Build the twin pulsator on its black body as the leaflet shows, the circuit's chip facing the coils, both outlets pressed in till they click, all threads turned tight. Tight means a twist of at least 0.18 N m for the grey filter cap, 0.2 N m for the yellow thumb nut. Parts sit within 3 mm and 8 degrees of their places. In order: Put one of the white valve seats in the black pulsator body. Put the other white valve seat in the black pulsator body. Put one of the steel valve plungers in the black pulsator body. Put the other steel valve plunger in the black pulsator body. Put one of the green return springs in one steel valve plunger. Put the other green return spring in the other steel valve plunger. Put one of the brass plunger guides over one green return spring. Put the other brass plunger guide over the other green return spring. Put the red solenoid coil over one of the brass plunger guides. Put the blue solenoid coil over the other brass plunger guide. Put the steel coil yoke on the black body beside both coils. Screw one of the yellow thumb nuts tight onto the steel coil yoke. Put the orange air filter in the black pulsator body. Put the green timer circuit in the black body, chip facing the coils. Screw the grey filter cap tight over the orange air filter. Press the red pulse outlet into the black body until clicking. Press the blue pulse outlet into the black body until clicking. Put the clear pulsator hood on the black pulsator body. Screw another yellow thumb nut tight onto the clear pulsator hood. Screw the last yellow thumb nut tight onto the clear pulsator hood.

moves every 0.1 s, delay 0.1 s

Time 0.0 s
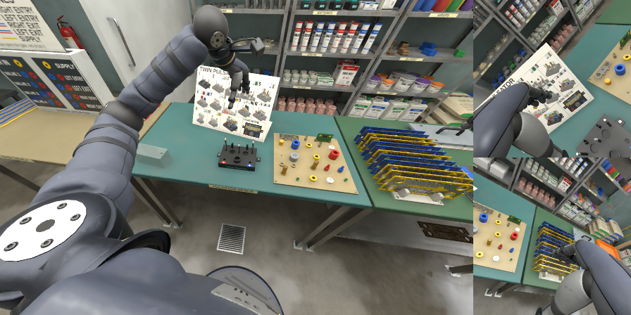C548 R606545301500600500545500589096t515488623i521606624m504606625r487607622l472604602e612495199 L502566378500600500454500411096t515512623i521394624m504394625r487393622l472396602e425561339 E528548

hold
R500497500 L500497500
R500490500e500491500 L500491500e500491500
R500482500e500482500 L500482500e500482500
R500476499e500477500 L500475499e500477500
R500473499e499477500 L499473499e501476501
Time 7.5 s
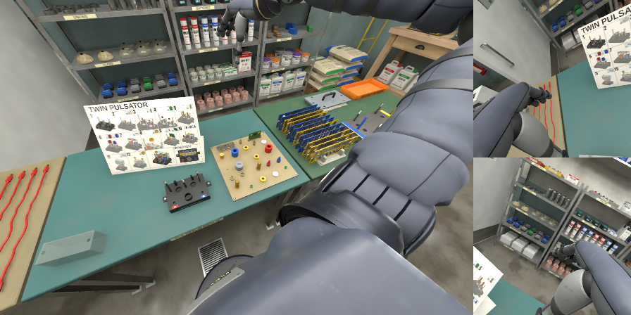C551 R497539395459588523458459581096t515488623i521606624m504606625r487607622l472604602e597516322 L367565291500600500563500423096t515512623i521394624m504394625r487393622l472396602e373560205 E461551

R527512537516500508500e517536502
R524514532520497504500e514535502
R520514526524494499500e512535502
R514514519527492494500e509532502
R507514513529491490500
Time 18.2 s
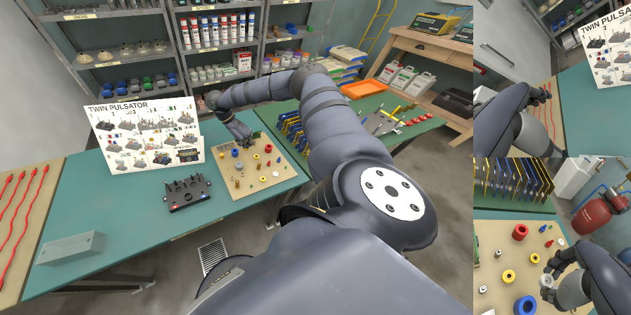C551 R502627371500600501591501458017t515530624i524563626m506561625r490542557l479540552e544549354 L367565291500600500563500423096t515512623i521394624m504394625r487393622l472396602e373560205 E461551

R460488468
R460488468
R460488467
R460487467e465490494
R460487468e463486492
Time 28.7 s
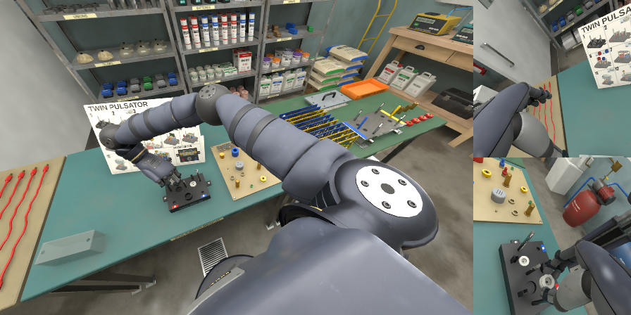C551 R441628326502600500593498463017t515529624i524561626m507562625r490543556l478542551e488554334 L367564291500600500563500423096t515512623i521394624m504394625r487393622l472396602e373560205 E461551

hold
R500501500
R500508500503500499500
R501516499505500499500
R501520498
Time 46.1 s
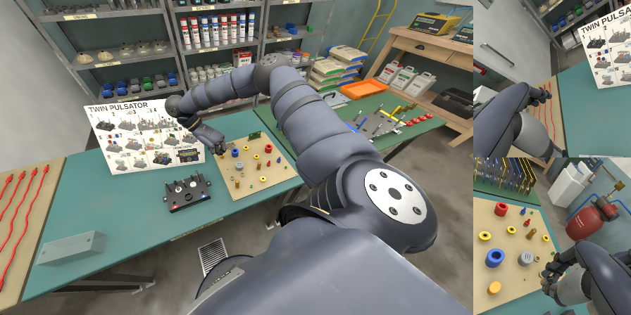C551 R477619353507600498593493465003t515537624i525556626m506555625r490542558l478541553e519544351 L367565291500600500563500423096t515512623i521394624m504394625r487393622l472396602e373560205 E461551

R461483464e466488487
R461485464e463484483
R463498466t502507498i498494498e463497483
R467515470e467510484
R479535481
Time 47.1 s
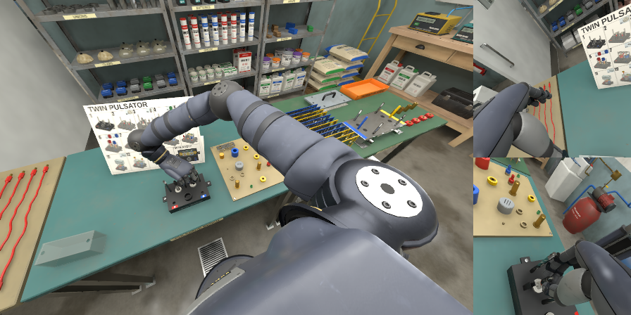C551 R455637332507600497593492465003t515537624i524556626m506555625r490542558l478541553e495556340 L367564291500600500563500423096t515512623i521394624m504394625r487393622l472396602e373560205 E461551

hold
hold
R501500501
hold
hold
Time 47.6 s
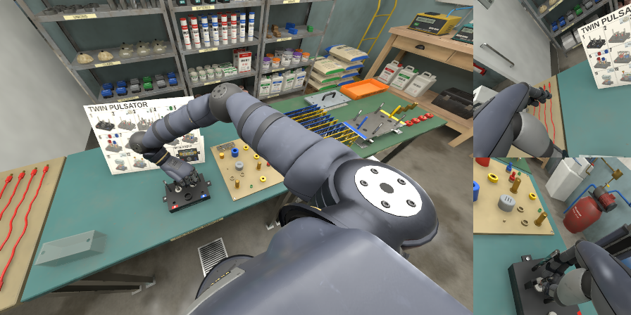C551 R455637332507600498593493465003t515537624i524556626m506555625r490542558l478541553e495556340 L367565291500600500563500423096t515512623i521394624m504394625r487393622l472396602e373560205 E461551

R501500500
hold
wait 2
R499501500502500499500
R498504499504500497500
R499506499
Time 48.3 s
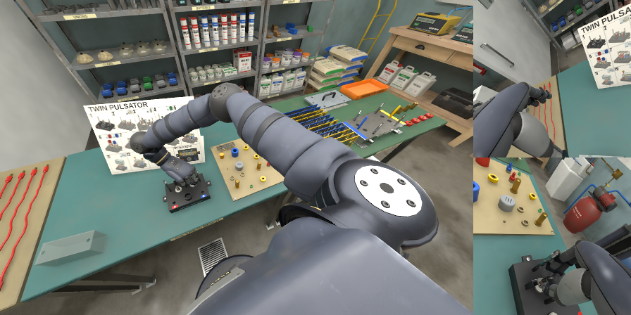C551 R455638333508600499593492465003t515537624i524556626m506555625r490542558l478541553e494557339 L367565291500600500563500423096t515512623i521394624m504394625r487393622l472396602e373560205 E461551

R500507499
R501505500
R501503500
R500501500
hold
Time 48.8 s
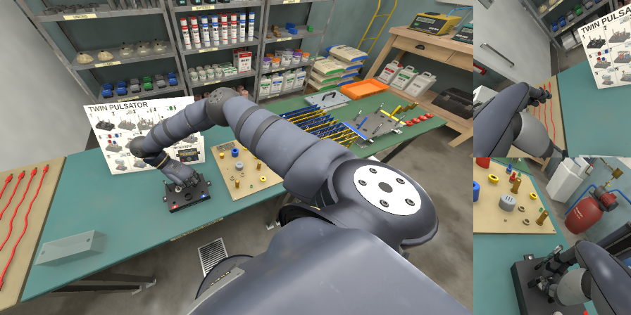C551 R455640332510600501593491465003t515537624i524556626m506555625r490542558l478541553e493558338 L367564291500600500563500423096t515512623i521394624m504394625r487393622l472396602e373560205 E461551

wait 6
Ri498493498
hold
hold
hold
Rt501505499i499496499m500499500
Rt500501500i500499500m500499500
Rt500499500i500501500m500501500
Rt500498500i500503500m500503500
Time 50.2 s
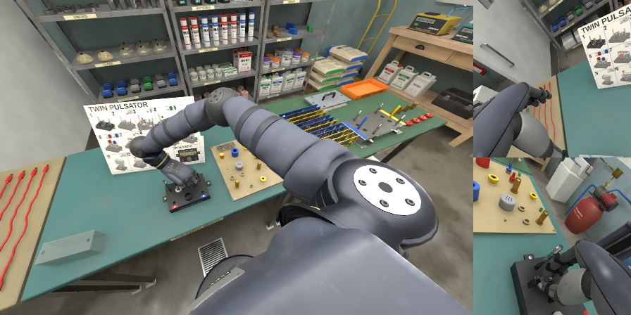C551 R455640332510600501593491465005t515536625i524557627m506555626r490542558l478541553e493558338 L367565291500600500563500423096t515512623i521394624m504394625r487393622l472396602e373560206 E461551

Rt500496500i500504500m500504500
Rt500494500i500507499m500507500r500500501l500499501
Rt500497500i500505499r500500503l500500502
Ri500502499r500499504l501498505
Rr500500504
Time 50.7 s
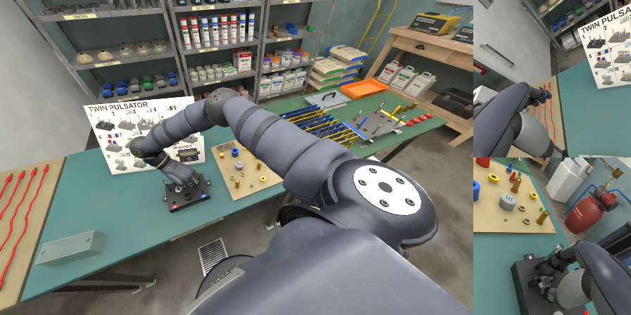C551 R455641332510600501593491465017t515531625i524563625m506562625r490542560l478541555e493558338 L367565291500600500563500423096t515512623i521394624m504394625r487393622l472396602e373560205 E461551

Rr500500503l500500502
R500495500r500500502l500500502
R500484500r500500502
R500470500l501499502
R501458499r500499501
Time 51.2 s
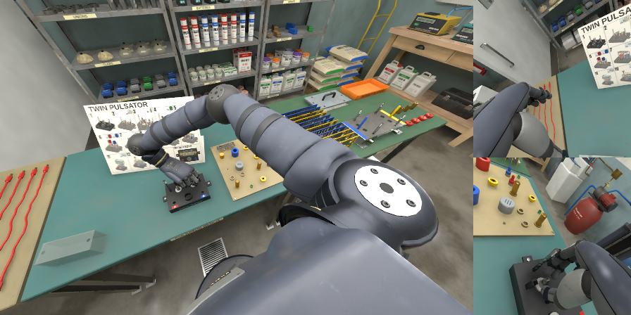C551 R455634332509600501593492464017t515531625i524563625m506563625r490542564l479539559e494554339 L367565291500600500563500423096t515512623i521394624m504394625r487393622l472396602e373560205 E461551

R505455500r500499501
R516462500500501500500
R529477500499502500500r500499501
R541497500499502501500
R548511501499502501500
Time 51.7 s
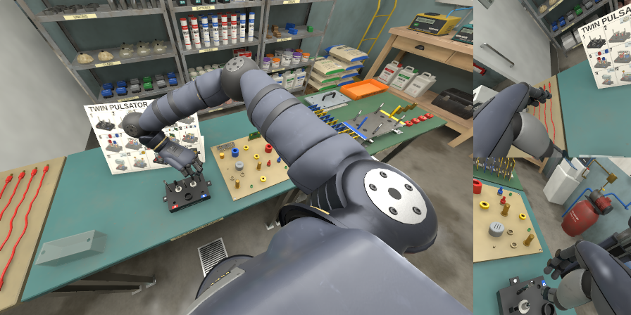C551 R463618332509600501593492463017t515531625i524563625m506563625r490540566l479539559e503543345 L367565291500600500563500423096t515512623i521394624m504394625r487393622l472396602e373560206 E461551

R551515501499502500500
R550515500499503500500e541498512
R549514499e542500510
R549514500499502500500e543503508
R550515500499502500500e545505506
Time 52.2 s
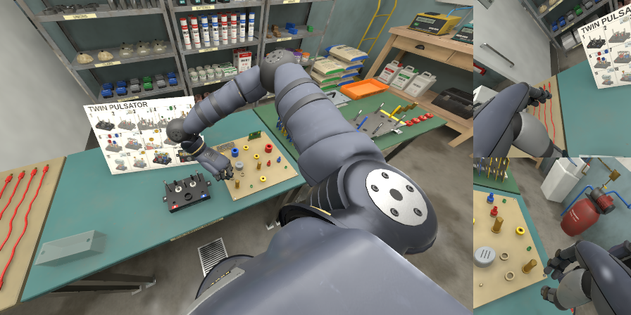C551 R492627333507600499591493459017t515531625i524563625m506563625r490540566l479539559e531543353 L367565291500600500563500423096t515512623i521394624m504394625r487393622l472396602e373560206 E461551

R549517500499502500500e542505503
R547520500499502500500
R540524500499502500500e540517500
R527528500499502501500e527524499
R514527500
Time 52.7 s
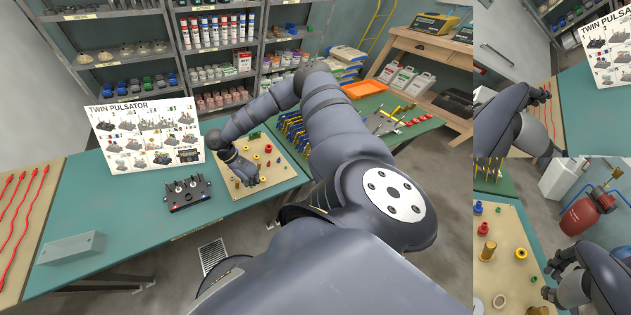C551 R514640333506600497590493456017t515531625i524563625m506563625r490540566l479539559e551551354 L367566291500600500563500423096t515512623i521394624m504394625r487393622l472396602e373561205 E461551

R505516500
hold
hold
hold
hold
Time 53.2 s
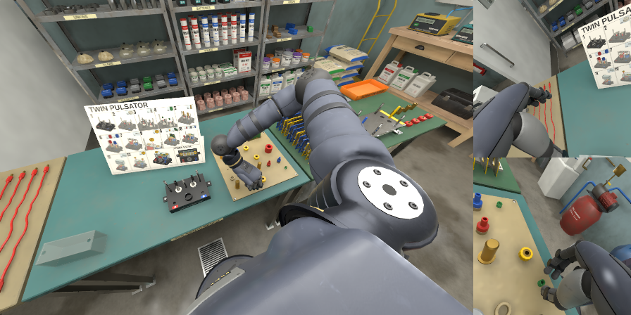C551 R516643333506600497589493456017t515531625i524563625m506563625r490540566l479539559e551553354 L367565291500600500563500423096t515512623i521394624m504394625r487393622l472396602e373560205 E461551

R500509501
R500517501
R500514501e499510500
Re501506500
Le500500500
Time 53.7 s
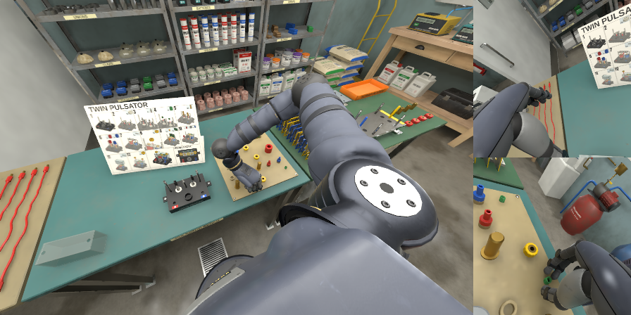C551 R516647333506600497589493456016t514532624i524563625m506563625r490540566l479539559e550555354 L367564291500600500564500423096t515512623i521394624m504394625r487393622l472396602e373560206 E461551

Rt501499500e500500500
hold
hold
Rt500505500i500496500m500496500
Ri500495500m500495500
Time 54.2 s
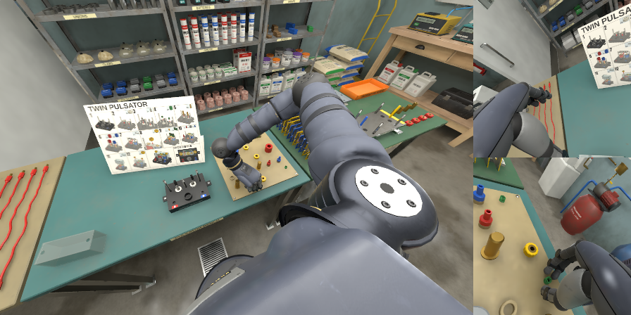C551 R516647333506600497589493456015t515532625i524562625m506562625r490540566l479539559e550556354 L367564291500600500563500423096t515512623i521394624m504394625r487393622l472396602e373560206 E461551

Rt500505500i500495500m500495500
Rt500505500i500495500m500495500
Rt500505500i500495500m500495500
Rt500501500i499494500m500494500
Rt500503499i499498499m500498499
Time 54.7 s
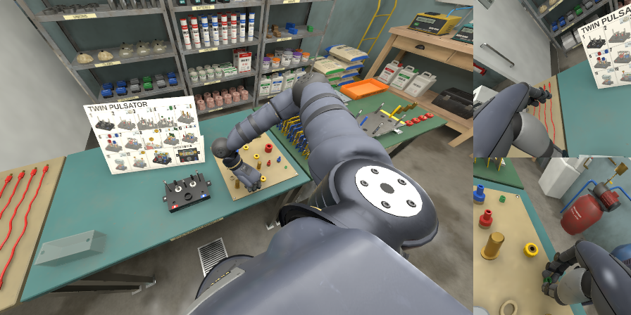C551 R516647333506600497589493456003t515537625i524555626m506555626r490540566l479539559e550556354 L367564291500600500563500423096t515512623i521394624m504394625r487393622l472396602e373560206 E461551

Rt500506498i499498499m500498498r500501498l500500499
R500498500r500500497l500500498
R499487499m500499499l500500497
R495473499r500500497
R484464499
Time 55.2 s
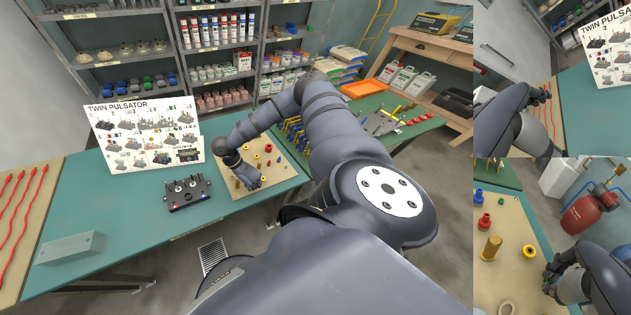C551 R515642333506600497589493456003t515537625i524556626m506556625r490540563l479539557e551553354 L367564291500600500563500423096t515512623i521394624m504394625r487393622l472396602e373560205 E461551

R471463498l500501498
R458472497
R450483496
R447490495
R447492495
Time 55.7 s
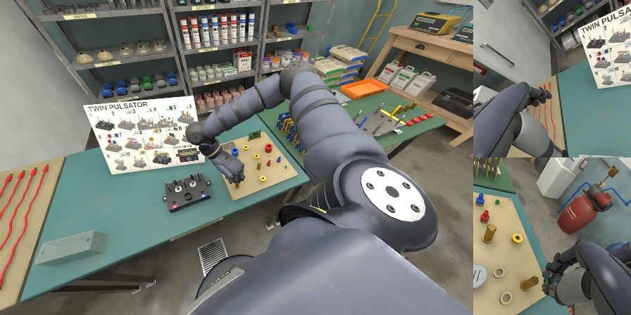C551 R493629331506600497589493456003t515537625i524556626m506556626r490540561l478540555e534549354 L367564291500600500563500423096t515512623i521394624m504394625r487393622l472396602e373560206 E461551

R447491496
R446491496
R446492496e453499486
R447492495
R447491495
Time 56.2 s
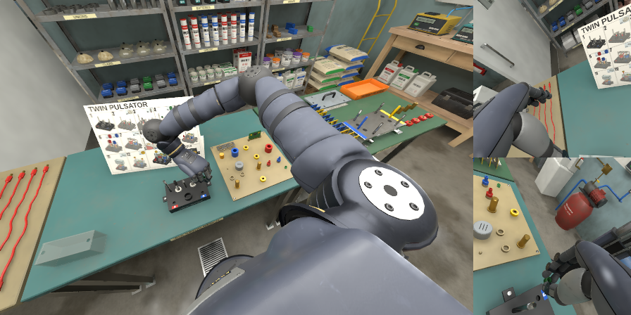C551 R464625329506600497589493456003t515537625i524556626m506556626r490540561l478540555e508550347 L367565291500600500563500423096t515512623i521394624m504394625r487393622l472396602e373560205 E461551

R448493496
R451499497
R457508497
R475522498
R492531500
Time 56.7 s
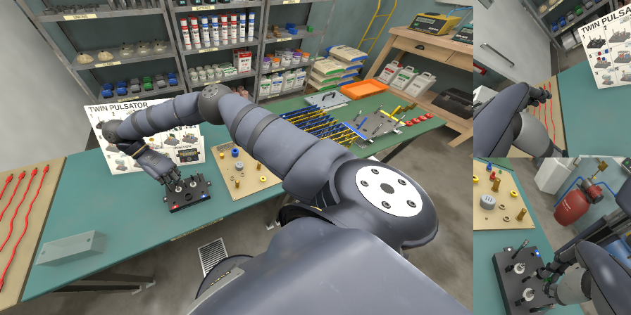C551 R441627326506600496589493456003t515537625i524556626m506556626r490540561l478540555e487557334 L367565291500600500563500423096t515512623i521394624m504394625r487393622l472396602e373560206 E461551

R501523501
R502509501
hold
hold
hold
